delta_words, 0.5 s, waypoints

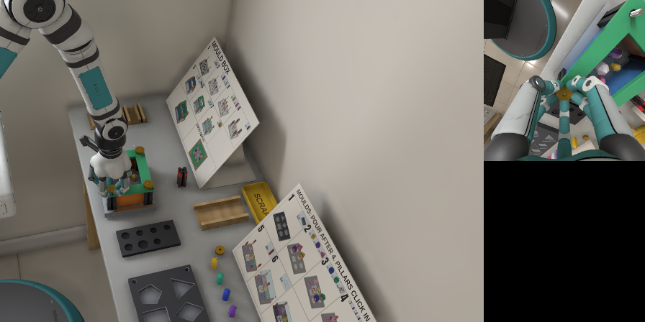R -177 1231 1013, 0 100 0, 100 0 0, 21, tips 0 -18 146, 18 -6 146, 11 15 146, -11 15 146, -18 -4 146. Base. Camera 1335, 11 72 68, 99 -15 0

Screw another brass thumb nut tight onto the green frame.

R left 1 up 1 cw 61 close 15t500510495i486504492m490490493r509488492l513501494 B500500500
